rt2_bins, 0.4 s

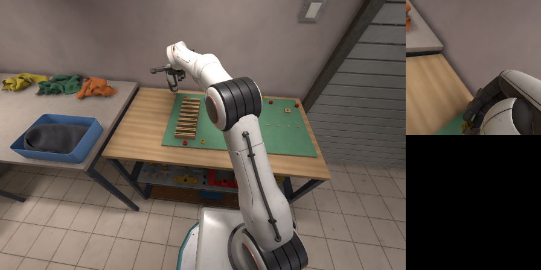R 770 395 907, 3 1 -100, 91 41 3, 7, tips 21 52 176, 34 82 178, 9 79 177, -14 61 80, -31 60 72. Base. Head 5 52. Camera 17 165 1466, 62 6 -78, 9 -100 0

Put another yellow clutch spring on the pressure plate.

0 134 79 153 127 128 102 255 128 128 128 128 128 128 128 128 128 128 128 128 128 128 128 128 128 128 128 128
